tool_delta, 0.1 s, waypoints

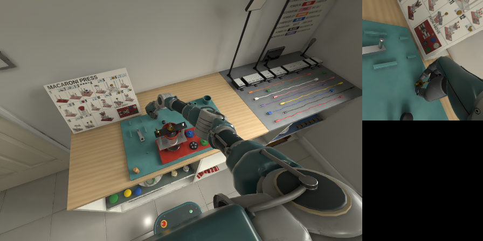R -179 734 533, -1 100 0, -88 0 47, 10, tips 15 29 125, 15 65 126, 7 44 74, -10 40 66, -21 39 59. Base. Camera 762, 0 83 56, 100 0 0

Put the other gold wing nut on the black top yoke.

R500499502500500500490t500507500i501492500m499500501r500500500l500500500 B500500500
